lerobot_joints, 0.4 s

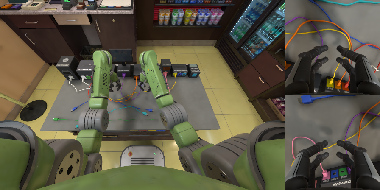R joints -20 7 66 39 122 146 69, 537 -28 67, -2 1 -100, 30 95 0, 22, tips 19 -19 147, 18 19 146, -18 18 147, -18 -18 147. L joints 1 -5 79 36 123 145 50, 535 205 68, -2 -1 -100, -32 95 0, 21, tips 18 18 146, 18 -19 146, -18 -19 147, -18 19 147. Torso joints 652. Base. Head 0 58. Camera 103 2 672, 53 0 -85, 0 -100 0
{"right_j1.pos": -20.1, "right_j2.pos": 6.6, "right_j3.pos": 66.0, "right_j4.pos": 38.6, "right_j5.pos": 122.1, "right_j6.pos": 146.0, "right_j7.pos": 69.0, "right_grip.pos": 17, "right_thumb_x.pos": 18.6, "right_thumb_y.pos": -19.0, "right_thumb_z.pos": 146.7, "right_index_x.pos": 18.4, "right_index_y.pos": 18.9, "right_index_z.pos": 146.3, "right_middle_x.pos": -18.4, "right_middle_y.pos": 18.4, "right_middle_z.pos": 146.5, "right_ring_x.pos": -18.4, "right_ring_y.pos": -18.4, "right_ring_z.pos": 146.6, "left_j1.pos": 1.0, "left_j2.pos": -4.6, "left_j3.pos": 79.0, "left_j4.pos": 36.1, "left_j5.pos": 122.5, "left_j6.pos": 145.1, "left_j7.pos": 50.3, "left_grip.pos": 17, "left_thumb_x.pos": 18.0, "left_thumb_y.pos": 18.0, "left_thumb_z.pos": 146.1, "left_index_x.pos": 18.4, "left_index_y.pos": -19.0, "left_index_z.pos": 146.3, "left_middle_x.pos": -18.4, "left_middle_y.pos": -19.0, "left_middle_z.pos": 146.8, "left_ring_x.pos": -18.4, "left_ring_y.pos": 18.9, "left_ring_z.pos": 146.7, "t1.pos": 651.9, "forward.pos": 0.0, "left.pos": 0.0, "turn_left.pos": 0.0, "pan.pos": 0.0, "tilt.pos": 58.0}

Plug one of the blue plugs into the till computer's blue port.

{"right_j1.pos": -21.1, "right_j2.pos": 7.5, "right_j3.pos": 65.3, "right_j4.pos": 38.2, "right_j5.pos": 121.7, "right_j6.pos": 146.0, "right_j7.pos": 69.8, "right_grip.pos": 17, "right_thumb_x.pos": 18.6, "right_thumb_y.pos": -18.9, "right_thumb_z.pos": 146.7, "right_index_x.pos": 18.4, "right_index_y.pos": 19.0, "right_index_z.pos": 146.2, "right_middle_x.pos": -18.4, "right_middle_y.pos": 18.3, "right_middle_z.pos": 146.6, "right_ring_x.pos": -18.4, "right_ring_y.pos": -18.9, "right_ring_z.pos": 146.7, "left_j1.pos": 2.1, "left_j2.pos": -4.6, "left_j3.pos": 78.8, "left_j4.pos": 36.1, "left_j5.pos": 123.2, "left_j6.pos": 144.8, "left_j7.pos": 49.6, "left_grip.pos": 17, "left_thumb_x.pos": 18.0, "left_thumb_y.pos": 18.1, "left_thumb_z.pos": 146.1, "left_index_x.pos": 18.4, "left_index_y.pos": -19.1, "left_index_z.pos": 146.3, "left_middle_x.pos": -18.4, "left_middle_y.pos": -18.7, "left_middle_z.pos": 146.7, "left_ring_x.pos": -18.4, "left_ring_y.pos": 18.5, "left_ring_z.pos": 146.6, "t1.pos": 651.9, "forward.pos": 1.6, "left.pos": -50.0, "turn_left.pos": 0.0, "pan.pos": -0.2, "tilt.pos": 57.9}
